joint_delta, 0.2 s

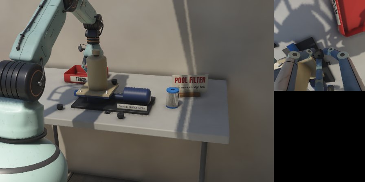R joints -12 40 71 -3 65 55, 552 125 852, -10 -2 -100, 75 -66 -6, 22, tips 0 -20 146, 17 9 146, -16 9 146. Torso joints 192. Base. Camera -736 -735 1389, 83 41 -38, 44 -90 -1

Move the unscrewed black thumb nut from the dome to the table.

R504521473510506576485t500512495i487491493m512492494 B500500500
